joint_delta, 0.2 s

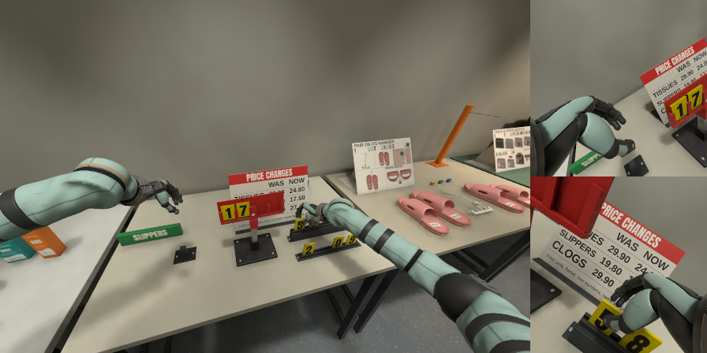R joints 51 40 -45 75 65 -46 40, 634 -143 108, 14 31 -94, 95 24 22, 22, tips 12 22 105, 20 57 105, 6 57 106. L joints 59 82 -43 123 86 -79 103, 492 248 302, 15 -31 -94, -97 -25 -7, 26, tips 13 -20 105, 20 -59 105, 5 -58 105. Torso joints 324. Base. Camera 112 1 627, 86 0 -52, 0 -100 0

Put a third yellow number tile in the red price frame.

R500500500500500500500491t500505500i500495500m500494500 L500500500500500500500499t500500500m500500500 B500500500
